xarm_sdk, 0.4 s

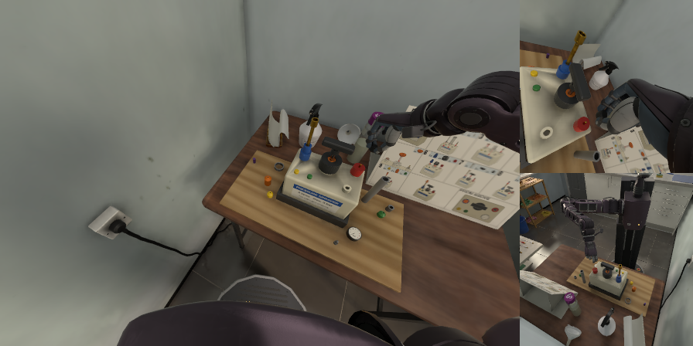R 478 -238 282, 0 0 -100, 95 31 0, 9, tips 12 26 104, 20 47 105, 5 48 105, -9 36 47, -18 35 43. Base. Camera 124 6 602, 59 8 -80, 12 -99 0
arm.set_servo_cartesian([478.5, -238.2, 282.3, 180.0, -0.3, 108.2])
arm.set_gripper_position(90)
arm.move_thumb(12.3, 26.2, 104.1)
arm.move_index(20.1, 46.8, 105.3)
arm.move_middle(5.0, 48.0, 105.1)
arm.move_ring(-8.8, 35.5, 47.0)
arm.move_little(-18.2, 34.7, 42.8)
base.move(0.0, 0.0, 0.0)

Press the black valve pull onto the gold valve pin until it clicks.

arm.set_servo_cartesian([482.5, -242.3, 228.6, 179.9, 0.0, 105.3])
arm.set_gripper_position(0)
arm.move_thumb(13.4, 36.7, 101.0)
arm.move_index(19.1, 40.5, 103.1)
arm.move_middle(4.7, 42.2, 102.2)
arm.move_ring(-8.5, 35.3, 47.2)
arm.move_little(-17.8, 34.3, 43.5)
